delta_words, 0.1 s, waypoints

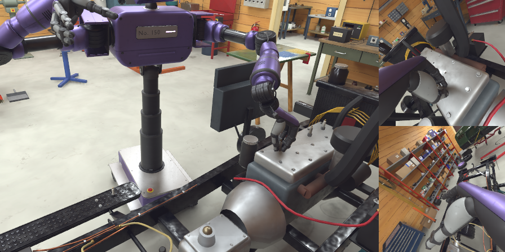R -357 185 1141, 79 27 -55, -59 14 -79, 168, tips 26 -19 216, 37 182 218, 7 183 219, -22 184 213, -49 181 180. L 505 779 1261, -2 100 -1, -95 -3 -30, 10, tips 26 -62 217, 37 -97 219, 6 -99 219, -22 -94 213, -48 -98 191. Camera 1677, 2 47 88, 100 -5 0

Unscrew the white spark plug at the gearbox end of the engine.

R near 1 tipaway 0t500500500i500500500m500500500r500500500 L right 2 up 2 tipaway 1 ccw 17 tipright 1 close 10t504480494i499509497m501507497r500500500l500499500
